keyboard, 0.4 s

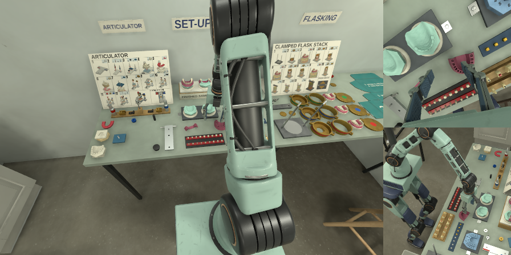R 117 621 550, 0 100 1, 99 0 -17, 75. Base. Camera 674, 0 79 61, 100 0 0

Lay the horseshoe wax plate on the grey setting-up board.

> d7
